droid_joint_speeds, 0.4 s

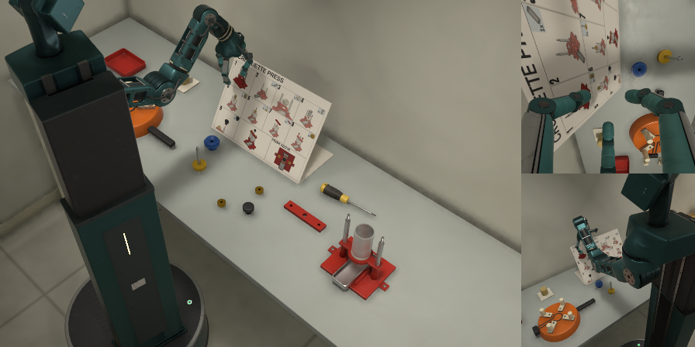R joints 80 57 78 -20 -99 -158, 141 -573 260, 0 0 -100, 38 93 0, 56, tips 0 -37 152, 32 18 153, -31 18 152. Torso joints 632. Base. Camera -1277 265 1537, 57 -38 -73, -57 -82 -1

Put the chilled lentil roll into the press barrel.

[0.01, 0.00, 0.00, 0.01, 0.00, 0.00, 0.62, 0.000, 0.000, 0.000, 0.000, 0.000, 0.000, 0.000, 0.000, 0.000, 0.000, 0.255, 0.008, 0.150]
